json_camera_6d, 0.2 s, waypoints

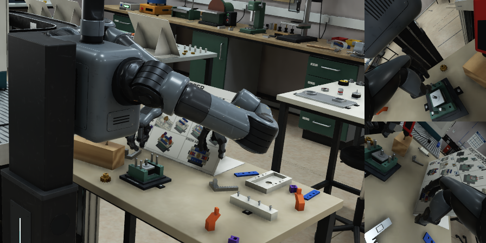R 101 99 1888, -8 95 29, -66 -27 70, 67, tips 17 5 124, 27 89 125, 6 89 125, -13 40 67. L -142 74 1795, -8 95 29, 65 -17 74, 19, tips 17 -29 123, 25 -64 125, 6 -64 125, -13 -41 67. Base. Camera 734, 8 -95 -29
{"right": {"position": [0.101, 0.099, 1.888], "rotation": [-0.743, 0.137, -0.655, -0.665, -0.269, 0.697], "gripper": 0.067, "thumb": [0.017, 0.005, 0.124], "index": [0.027, 0.089, 0.125], "middle": [0.006, 0.089, 0.125], "ring": [-0.013, 0.040, 0.067]}, "left": {"position": [-0.142, 0.074, 1.795], "rotation": [-0.755, -0.246, 0.608, 0.651, -0.170, 0.740], "gripper": 0.019, "thumb": [0.017, -0.029, 0.123], "index": [0.025, -0.064, 0.125], "middle": [0.006, -0.064, 0.125], "ring": [-0.013, -0.041, 0.067]}, "base": [0.000, 0.000, 0.000]}

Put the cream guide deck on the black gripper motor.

{"right": {"position": [0.125, 0.111, 1.860], "rotation": [-0.735, 0.140, -0.663, -0.673, -0.266, 0.690], "gripper": 0.095, "thumb": [0.017, -0.012, 0.122], "index": [0.028, 0.101, 0.124], "middle": [0.006, 0.105, 0.124], "ring": [-0.013, 0.041, 0.066]}, "left": {"position": [-0.135, 0.062, 1.816], "rotation": [-0.869, -0.207, 0.449, 0.489, -0.217, 0.845], "gripper": 0.019, "thumb": [0.017, -0.029, 0.123], "index": [0.025, -0.065, 0.125], "middle": [0.006, -0.064, 0.125], "ring": [-0.013, -0.041, 0.067]}, "base": [0.000, 0.000, 0.000]}
